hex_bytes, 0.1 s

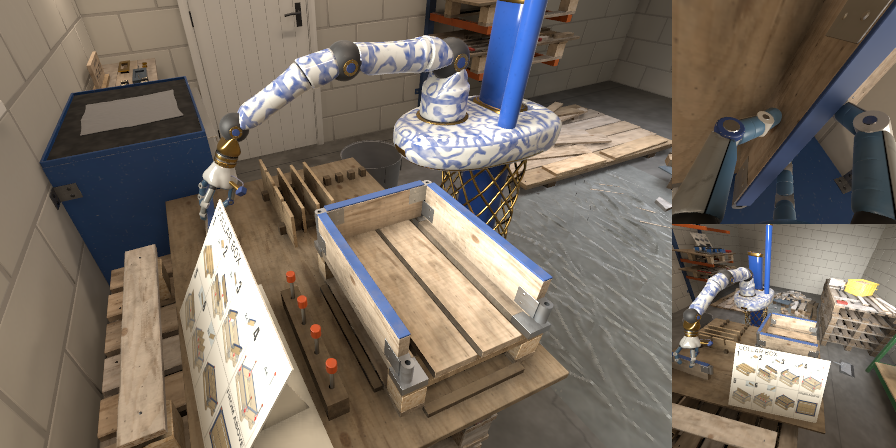R -379 608 888, -41 90 -15, -85 -44 -28, 44, tips 0 -11 148, 33 21 147, -34 21 147. Base. Camera 823, -3 60 80, 100 4 0

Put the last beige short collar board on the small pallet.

800800800800800800D0A8008107FA7F07E37F780F7EC7F8800800800
